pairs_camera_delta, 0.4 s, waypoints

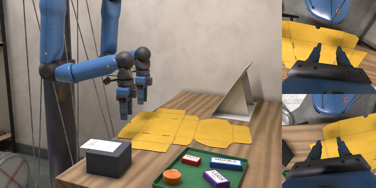R -60 83 1195, 1 95 31, 28 -30 91, 50. L 6 31 1419, -1 97 23, 27 -22 94, 50. Base. Camera 454, 1 -97 -23

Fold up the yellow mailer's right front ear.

R: position x=+0 y=+61 z=+14 rotation rx=-0.1 ry=+0.0 rz=-0.1 | L: position x=+0 y=+65 z=+15 rotation rx=-0.1 ry=+0.0 rz=-0.1 | base forward=+0 left=+0 turn_left=+0.0
